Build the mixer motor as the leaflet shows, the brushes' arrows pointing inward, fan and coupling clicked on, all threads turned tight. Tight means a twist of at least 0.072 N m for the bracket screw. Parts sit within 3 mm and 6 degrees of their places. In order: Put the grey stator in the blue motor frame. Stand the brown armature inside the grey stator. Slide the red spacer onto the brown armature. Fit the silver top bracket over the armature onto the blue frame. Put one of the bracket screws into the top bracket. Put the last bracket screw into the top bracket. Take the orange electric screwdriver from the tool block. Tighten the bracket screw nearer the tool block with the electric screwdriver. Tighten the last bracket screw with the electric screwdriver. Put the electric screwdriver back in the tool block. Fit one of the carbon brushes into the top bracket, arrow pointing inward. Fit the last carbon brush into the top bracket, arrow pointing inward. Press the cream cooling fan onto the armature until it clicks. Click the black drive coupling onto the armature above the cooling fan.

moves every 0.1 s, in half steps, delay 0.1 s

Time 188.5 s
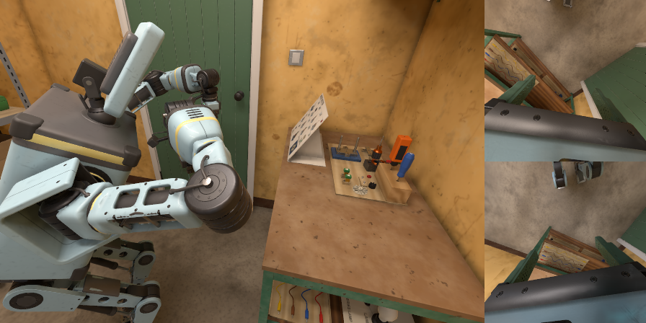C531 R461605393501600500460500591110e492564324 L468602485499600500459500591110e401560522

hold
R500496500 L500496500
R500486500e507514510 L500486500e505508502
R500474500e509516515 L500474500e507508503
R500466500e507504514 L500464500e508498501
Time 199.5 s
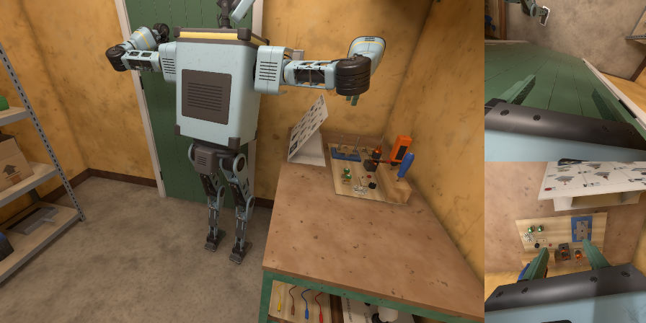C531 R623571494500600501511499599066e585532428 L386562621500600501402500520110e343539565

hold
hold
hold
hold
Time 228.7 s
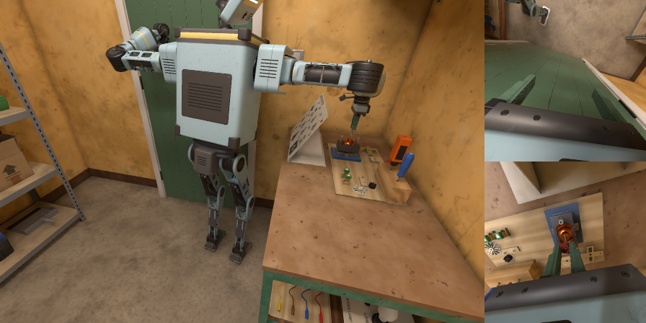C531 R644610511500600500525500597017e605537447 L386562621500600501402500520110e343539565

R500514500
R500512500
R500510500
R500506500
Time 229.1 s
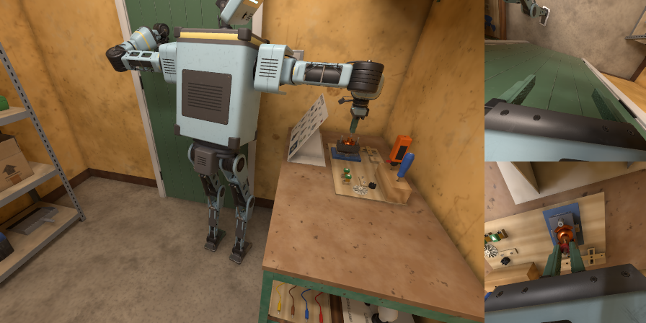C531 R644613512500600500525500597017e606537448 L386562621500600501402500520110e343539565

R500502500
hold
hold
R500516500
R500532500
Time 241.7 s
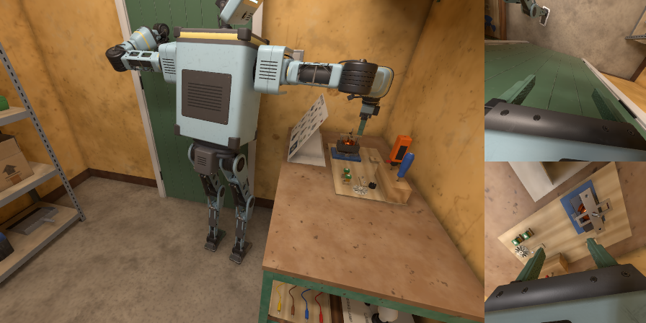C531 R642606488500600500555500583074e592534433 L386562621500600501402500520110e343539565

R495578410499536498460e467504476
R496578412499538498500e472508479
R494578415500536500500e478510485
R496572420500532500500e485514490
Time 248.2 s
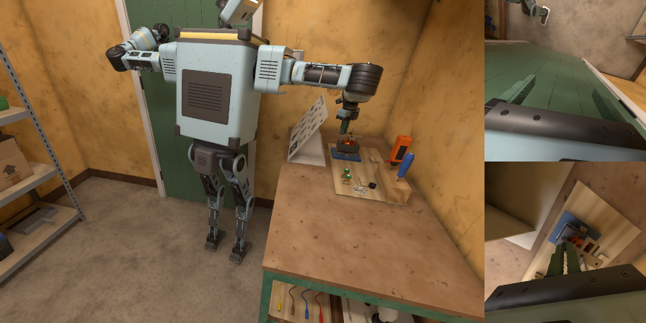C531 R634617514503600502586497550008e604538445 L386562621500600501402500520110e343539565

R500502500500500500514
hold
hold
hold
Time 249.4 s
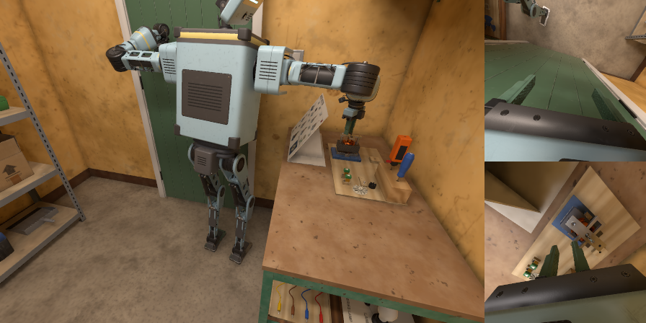C531 R635612500502600503577497564026e594536435 L386562621500600501402500520110e343539565

R507542395498464501500e454492467
R508544397498464501500e459494471
R506548395498466501500e465500476
R506546395498466501500e470504479
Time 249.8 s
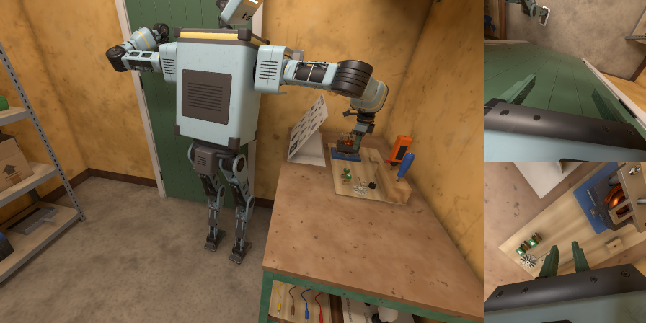C531 R636621476501600501557498582026e584534427 L386563621500600500402500520110e343539565

R506546397498466501500e475508484
R508542405498468501500e480510489
R506534422498474499500e486512493
R503524448499482498500
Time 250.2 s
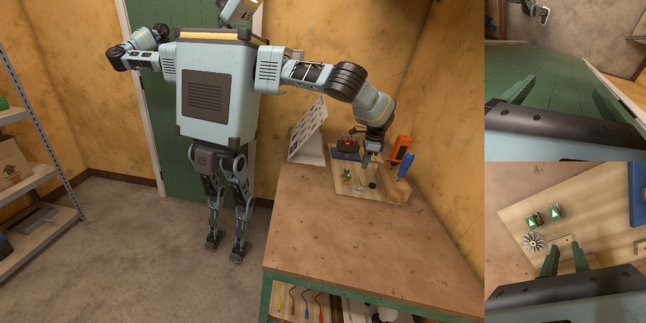C531 R637632454500600501535500594026e579536424 L386563621500600500402500520110e343539565

R501514471500488500500
hold
hold
hold
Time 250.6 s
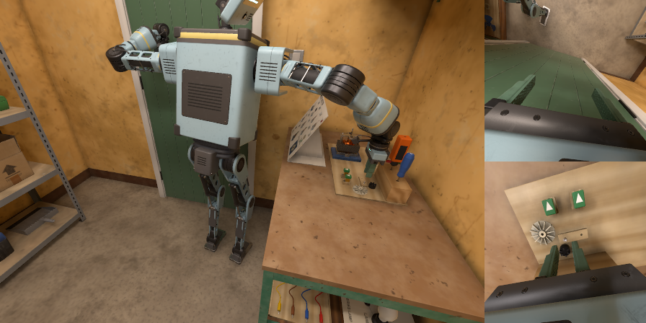C531 R638635446500600501526499597026e577538423 L386562621500600501402500520110e343539565

hold
R500514500
R500530500
R500542500
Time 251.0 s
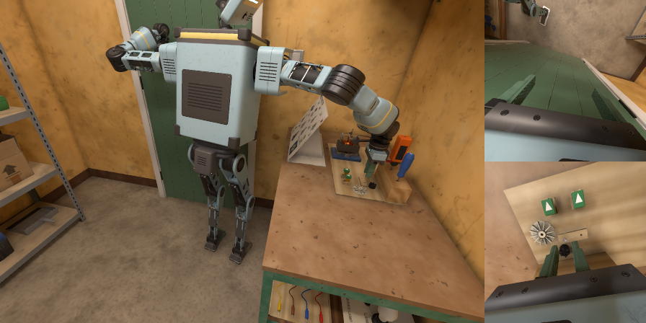C531 R638636446500600500526500597026e578538423 L386562621500600501402500520110e343539565

R499546498
R498532501
R500514500
R500504500e498508499
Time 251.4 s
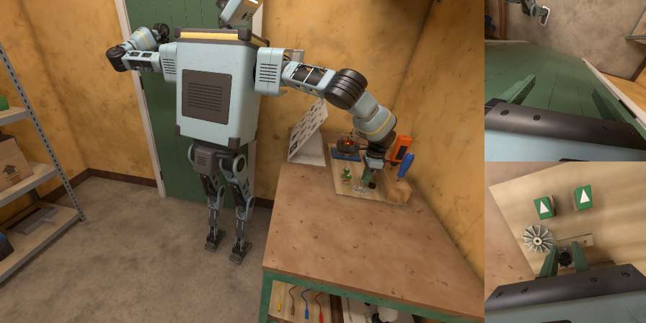C531 R638645446500600500526500597026e581541425 L386562621500600501402500520110e343539565

hold
hold
R499500498500500500474
hold
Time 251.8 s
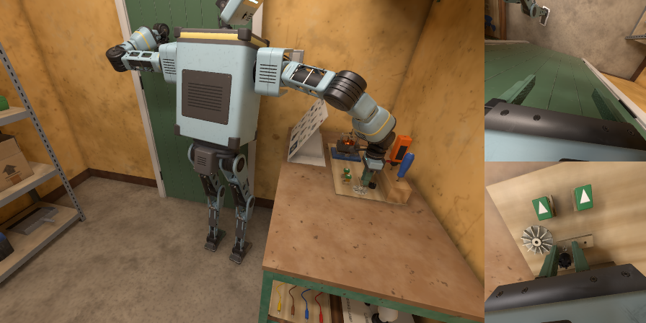C531 R638645446500600500526500597026e581542425 L386562621500600501402500520110e343539565

R500500500
hold
hold
hold
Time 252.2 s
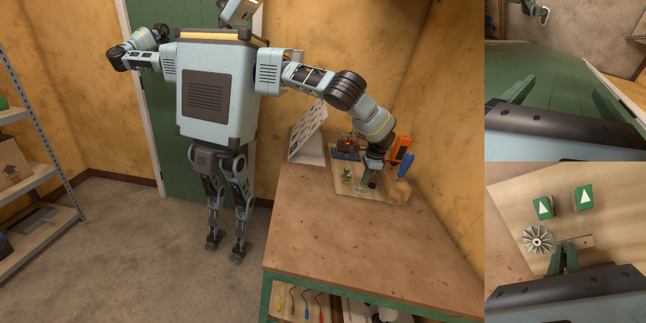C531 R638645446500600500526500597008e580542425 L386562621500600501402500520110e343539565

R500494500
R500484500
R500470500
R501460502
R503454510
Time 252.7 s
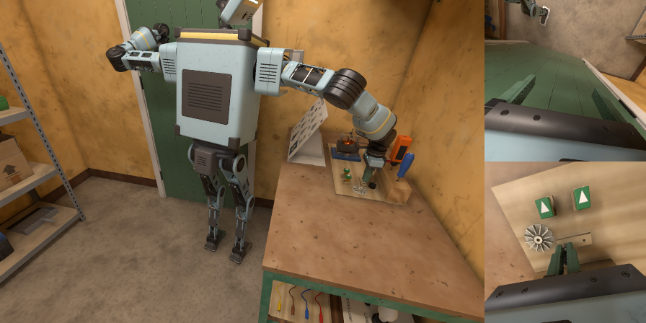C531 R638642446500600500526500597008e579540424 L386562621500600501402500520110e343539565

R506452521e495482497
R511454549e507488504
R518456576e527490516
R524458597e542494526
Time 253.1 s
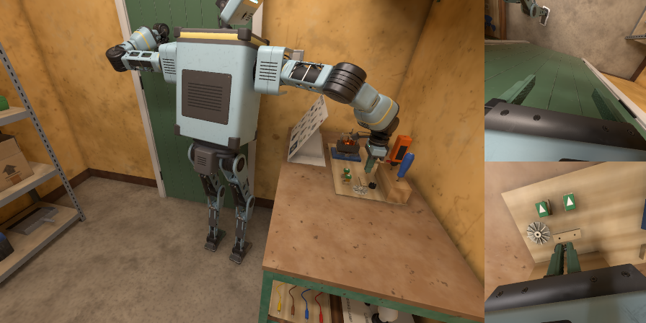C531 R639631452500600500526499597008e579536424 L386562621500600501402500520110e343539565

R528458606e550500532
R527458611e553504538
R527458611e554506542
R527458611e556508547
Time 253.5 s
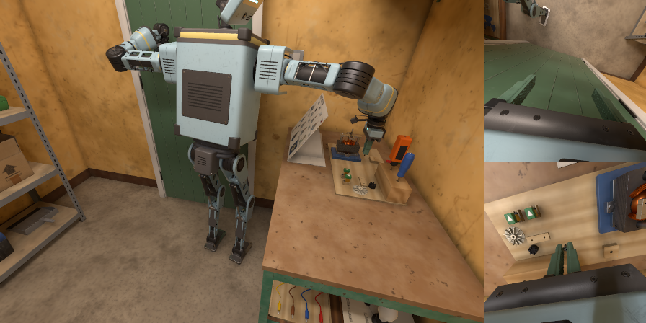C531 R645622474500600500526500597008e589536430 L386562621500600501402500520110e343539565

R527460611e558510555
R526468605e554512556
R524476593e551512559
R518486568e534508543
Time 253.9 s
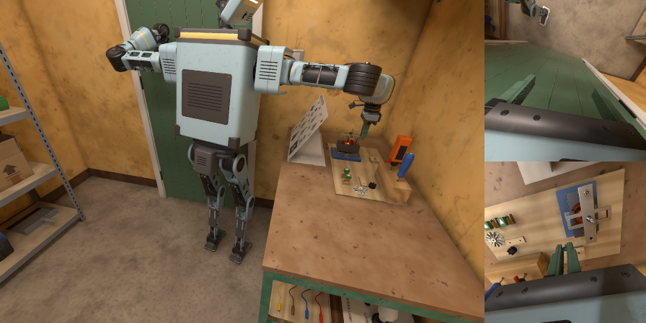C531 R650613499500600500526500597008e601538442 L386562621500600501402500520110e343539565

R509498541
R505500517
hold
hold
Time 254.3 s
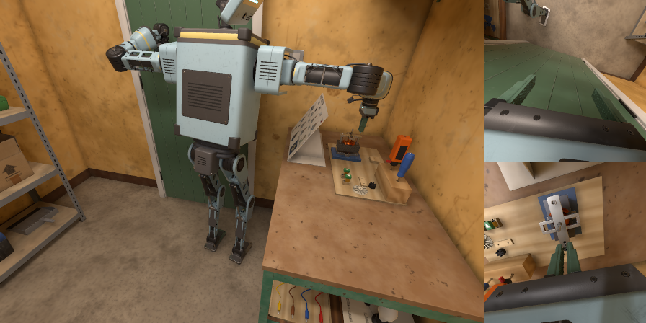C531 R653611509500600500526500597008e607539449 L386562621500600501402500520110e343539565

R500500500
hold
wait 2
R500506500498500501500
R498512499
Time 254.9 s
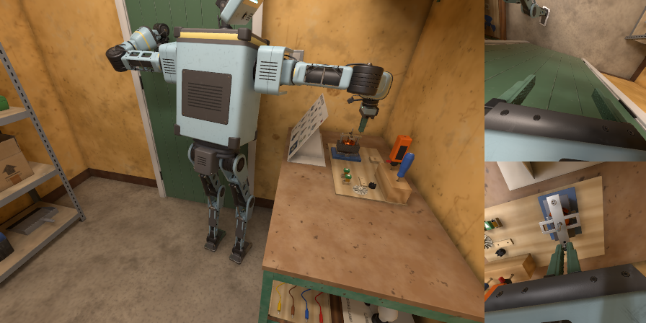C531 R653611509500600500526500597008e607539449 L386562621500600501402500520110e343539565

R498514499
R500512500
R500512500
R500512500
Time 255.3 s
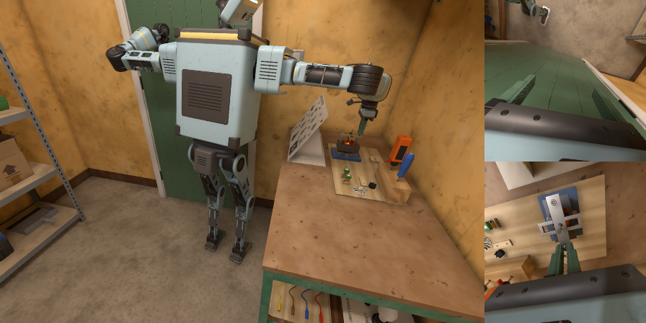C531 R653614509500600500526500597008e607539450 L386562621500600501402500520110e343539565

hold
R500502500
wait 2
R500504500
R500508500
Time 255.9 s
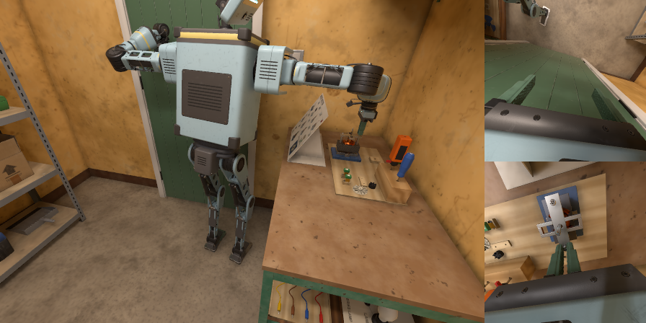C531 R653616509500600500526500597008e608539450 L386562621500600501402500520110e343539565

R500510500
R500506500
hold
hold
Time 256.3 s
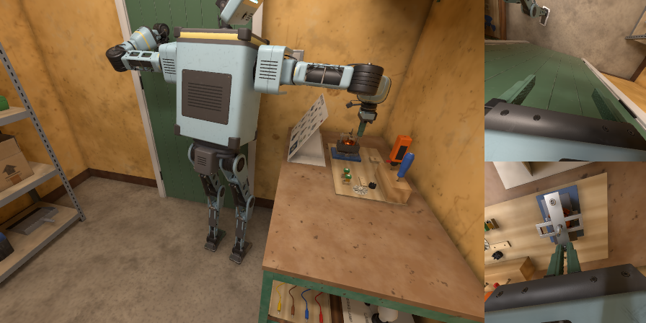C531 R653617509500600499526501597008e608539451 L386562621500600501402500520110e343539565

R500502500
hold
R500502500500500500514
hold
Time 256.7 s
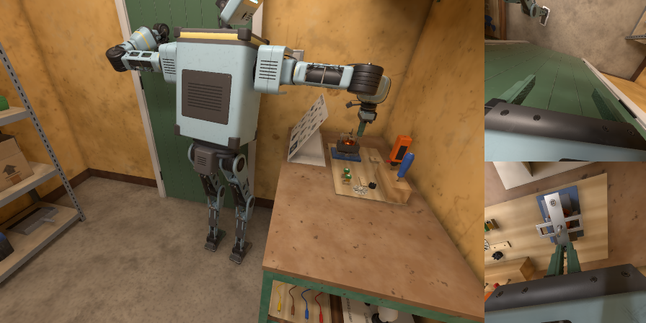C531 R653617509500600499526500597008e608539451 L386562621500600501402500520110e343539565

hold
hold
R500498500
R501488496500504500500
R503474489500508500540
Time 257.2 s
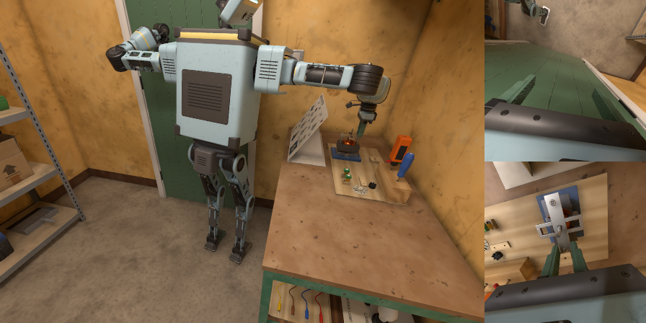C531 R653617509500600499526501597022e608539451 L386562621500600501402500520110e343539565

R508456467500524500540
R512446443500544500537
R515442417500562500500e463494454
R520444402500576500500e458496451
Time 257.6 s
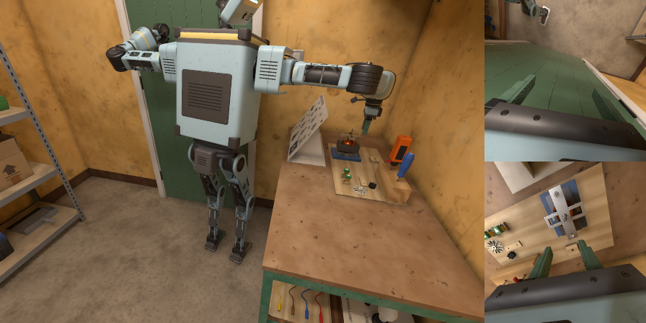C531 R654609502500600500544500590058e604538445 L386562622500600501402500520110e343539565

R522446395500580500500e460494457
R522448395500582500500e464490464
R522450395500582500500e468490471
R522452395500580500500e473490476
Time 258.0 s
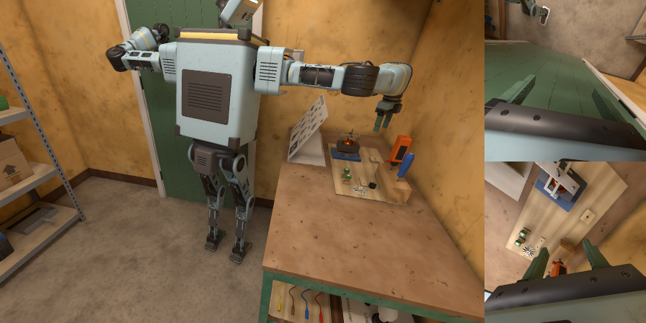C531 R659596479500600500587500549066e595536436 L386563621500600501402500520110e343539565

R521464397498578501500e479492483
R521478406498572499500e484494488
R515490430498554499500e492498494
R509496454500534500500
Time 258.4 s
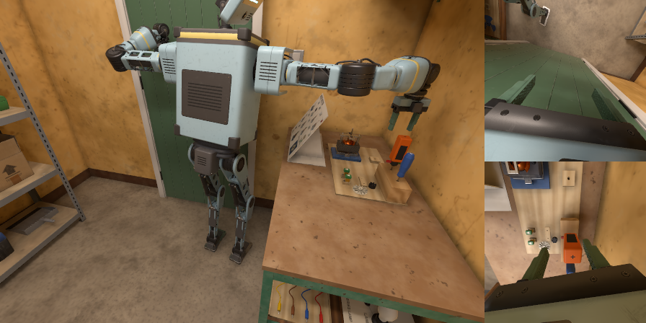C531 R663588457500600500600500491066e590535432 L386563621500600501402500520110e343539565

R505500480500516500500
hold
hold
hold
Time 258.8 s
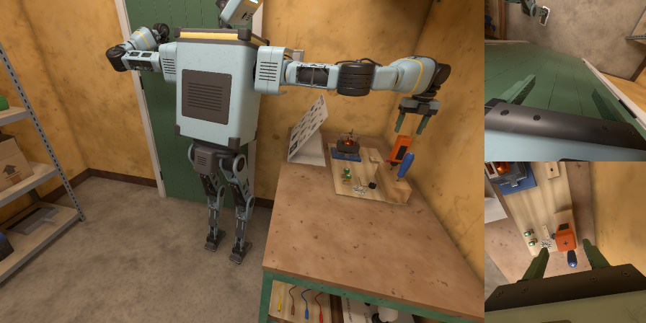C531 R664588451500600500597500475066e590534431 L386562621500600501402500520110e343539565

R500516500
R502536499
R502560501
R502576501
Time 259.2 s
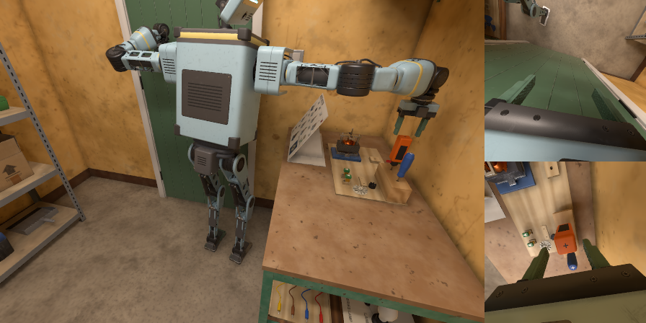C531 R665592451500600500597500475066e590535431 L386562621500600501402500520110e343539565

R500576500e505520503
R500562500e505520503
R500538500
R500516500
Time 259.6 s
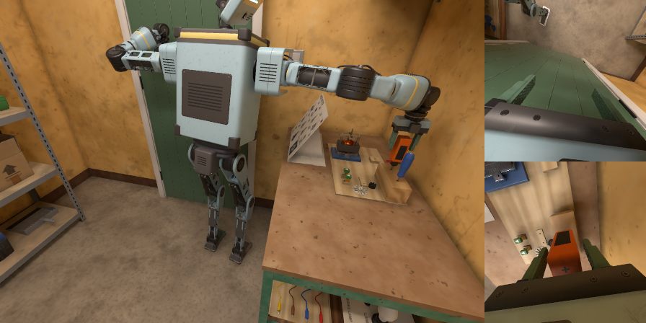C531 R665607451500600500597500475066e591539432 L386562621500600501402500520110e343539565

hold
hold
R500500500500502500460
R500500500500502500460
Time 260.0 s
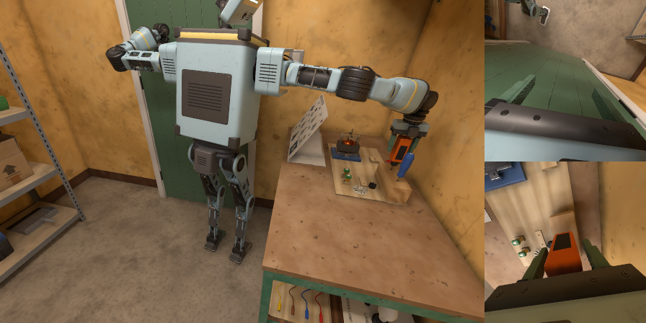C531 R665609451500600500597500475066e591539432 L386562621500600501402500520110e343539565

R500500500500500500460
R500500500500498500460
R500500500500500500490
R500500500500500500490
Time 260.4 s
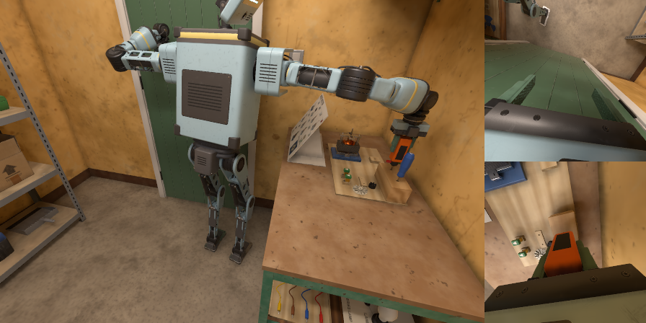C531 R665610451500600500597500475042e591539432 L386562621500600501402500520110e343539565

R500500500500500500490
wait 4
R500488500
R500474500
R500452500
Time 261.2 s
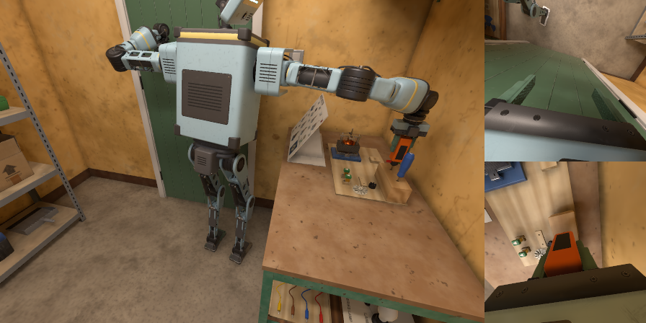C531 R665609451500600500597500475042e591539432 L386562621500600501402500520110e343539565

R500432500
R500422500e493488496
R499422502e495490497
R497428513e498486501
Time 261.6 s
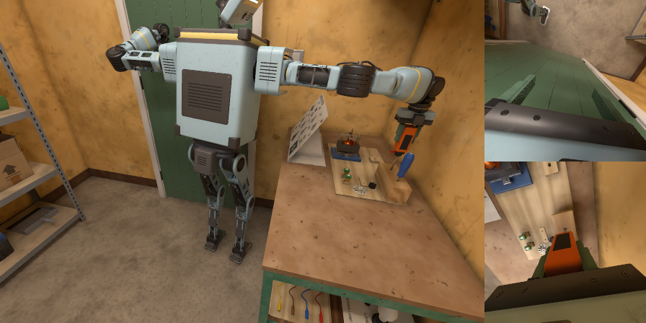C531 R665596451500600500597500475042e590536431 L386562621500600501402500520110e343539565

R494436531e503486503
R488452563e508490508
R481466594e514496513
R476476614e522500519
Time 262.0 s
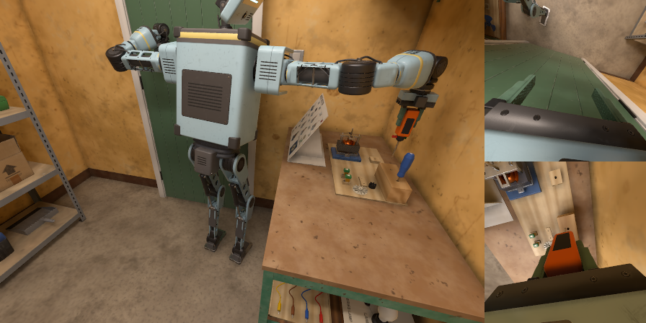C531 R663582458500600500597500475042e591533432 L386562621500600501402500520110e343539565

R474478623e529502525
R475480624e536502534
R474482623e540506541
R475486618
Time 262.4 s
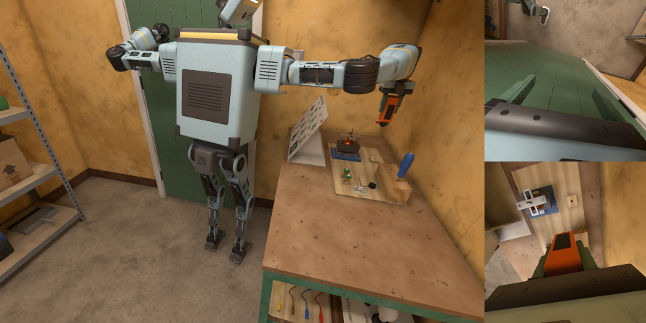C531 R658577484500600500597500475042e597533438 L386562621500600501402500520110e343539565

R478488605502500499500
R482496575
R490502542
R496502518
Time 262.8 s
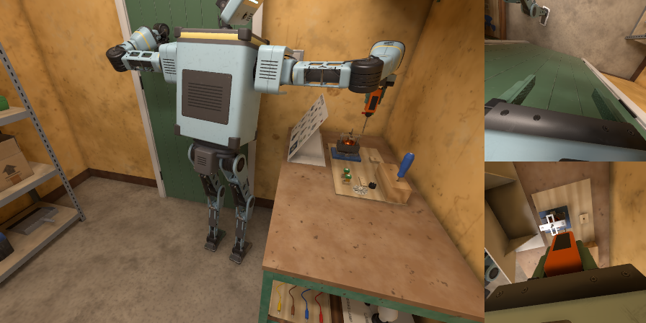C531 R653575507500600500597500475042e605535447 L386562622500600501402500520110e343539565

hold
hold
R500504500502500499500
R500512500
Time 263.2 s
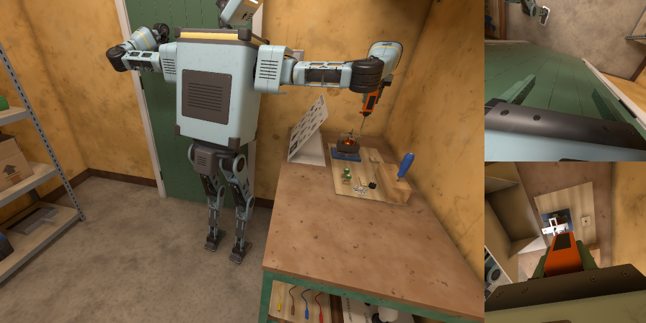C531 R653576509500600500597500475042e606535449 L386562621500600501402500520110e343539565

R499514498
R499514498
R500514500
R500512500
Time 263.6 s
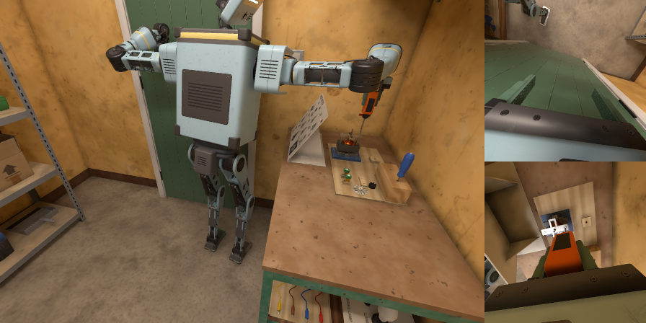C531 R653579509501600501597500474042e606535448 L386562621500600501402500520110e343539565

R501512502
hold
hold
hold
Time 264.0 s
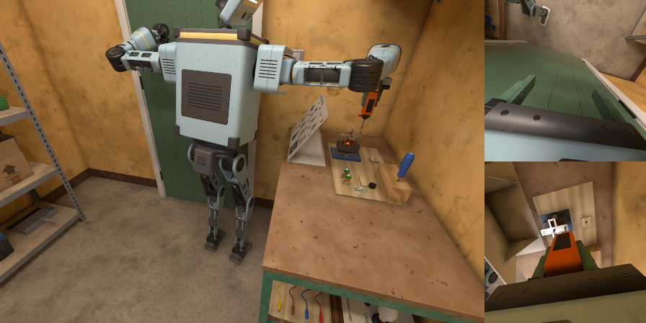C531 R653579509501600501597499474042e606535448 L386563621500600501402500520110e343539565

R500512500
hold
hold
hold
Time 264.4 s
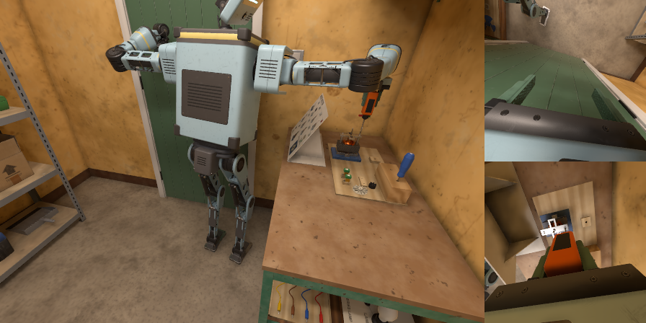C531 R653579509501600501597499474042e606535448 L386563621500600500402500520110e343539565

hold
hold
hold
hold
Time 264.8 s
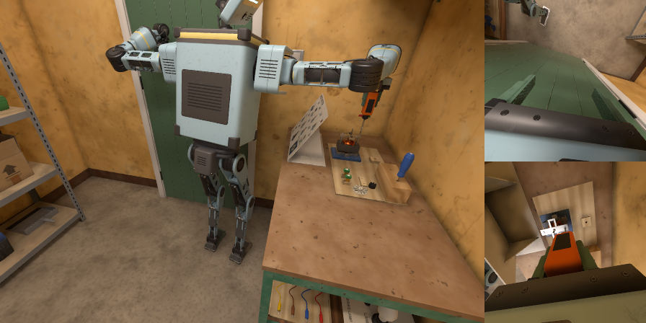C531 R653579509501600501597499474042e606535448 L386563621500600501402500520110e343539565

R501512502
hold
hold
hold
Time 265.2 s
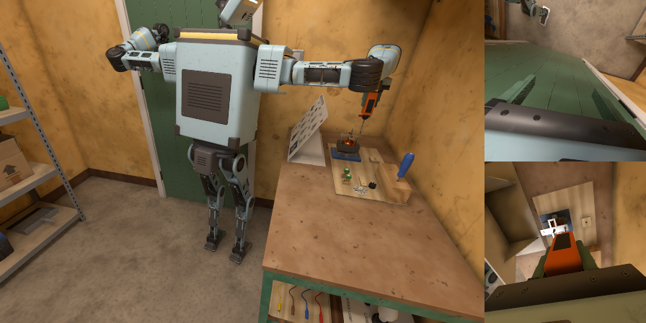C531 R653580509501600501597499474042e606535448 L386563621500600501402500520110e343539565

hold
hold
hold
hold
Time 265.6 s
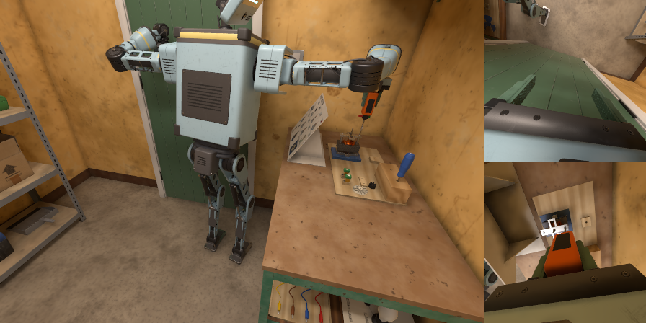C531 R653580509501600501597499474042e606535448 L386563621500600501402500520110e343539565

R500510500
hold
hold
hold
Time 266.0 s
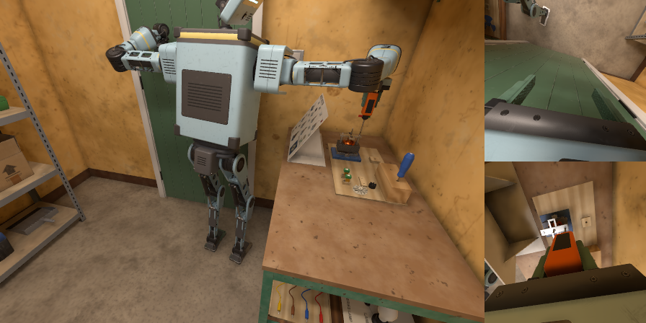C531 R653580509501600501597499474042e606535448 L386563621500600501402500520110e343539565

R501510502
hold
hold
R500510500
